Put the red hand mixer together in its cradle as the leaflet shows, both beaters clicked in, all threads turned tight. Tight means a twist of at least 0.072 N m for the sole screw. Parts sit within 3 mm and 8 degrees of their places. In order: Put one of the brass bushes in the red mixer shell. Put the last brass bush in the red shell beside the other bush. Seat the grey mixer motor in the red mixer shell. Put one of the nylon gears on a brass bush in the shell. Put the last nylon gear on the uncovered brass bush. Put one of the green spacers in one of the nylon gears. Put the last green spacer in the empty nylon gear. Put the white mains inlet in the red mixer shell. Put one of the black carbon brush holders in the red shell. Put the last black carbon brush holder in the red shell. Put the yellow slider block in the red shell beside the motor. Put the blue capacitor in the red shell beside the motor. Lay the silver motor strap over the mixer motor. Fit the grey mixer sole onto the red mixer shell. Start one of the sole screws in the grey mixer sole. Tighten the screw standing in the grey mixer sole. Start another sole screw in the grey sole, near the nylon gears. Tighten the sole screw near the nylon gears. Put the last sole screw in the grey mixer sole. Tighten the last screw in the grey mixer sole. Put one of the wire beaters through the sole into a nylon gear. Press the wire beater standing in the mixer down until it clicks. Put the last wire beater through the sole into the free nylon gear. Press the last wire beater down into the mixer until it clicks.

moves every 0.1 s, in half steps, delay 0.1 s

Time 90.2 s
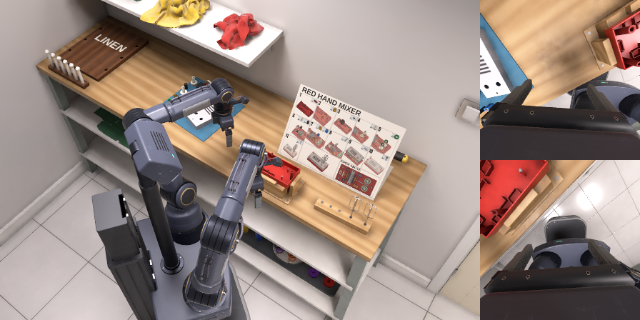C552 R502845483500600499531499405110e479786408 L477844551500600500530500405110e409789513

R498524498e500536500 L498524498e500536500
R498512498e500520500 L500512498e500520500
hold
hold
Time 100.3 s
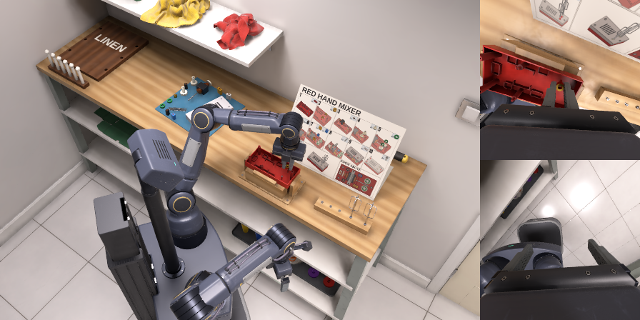C552 R522857413500600500530500405110e461800364 L536847514500600500594500466015e463804537

L500502500
L498504500
L498506500
L498506500
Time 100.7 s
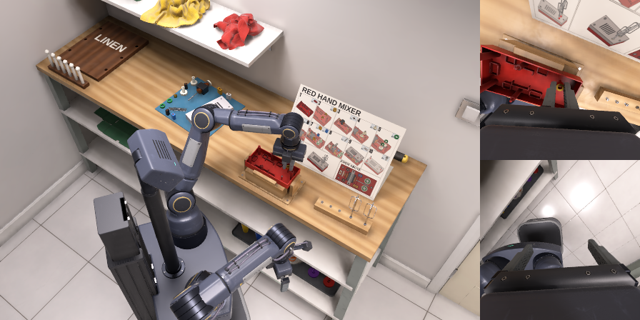C552 R522857413500600500530500405110e461800364 L536848513500600500594500466015e463804537

L498506502
L498508502
L498508500
L498508500
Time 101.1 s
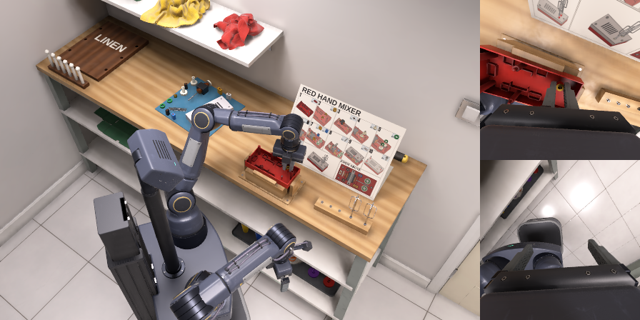C552 R522857413500600500530500405110e461800364 L536850514500600500594500466015e463804538

L498508500
L498508500
L498508500
L498506500
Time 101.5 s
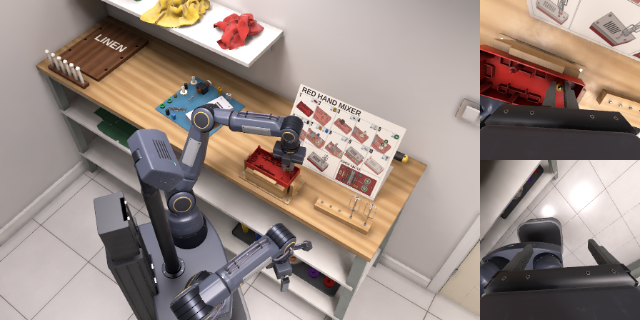C552 R522857413500600500530500405110e461800364 L536852513500600500594500466015e462804538

L498504500
L498502500
hold
L498500502
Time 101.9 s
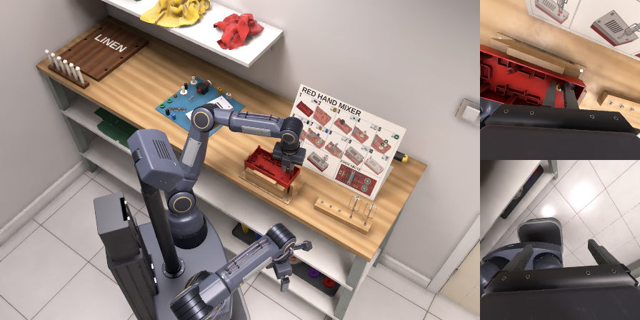C552 R522857413500600500530500405110e461800364 L536853514500600500594500466015e462804538

hold
hold
L498498500500500500510
L498498500500500500506
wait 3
L498500500
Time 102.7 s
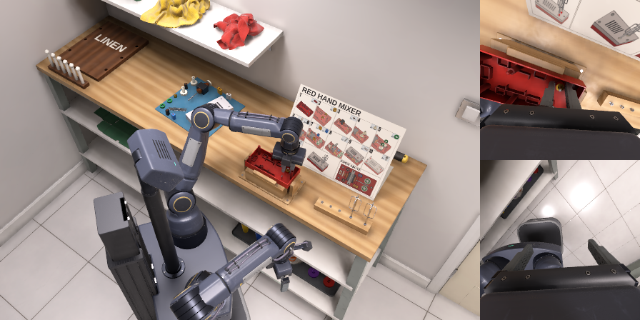C552 R522857413500600500530500405110e461800364 L536853514500600500594500466021e462804538

L498492500
L498476500
L498466500
L498466500
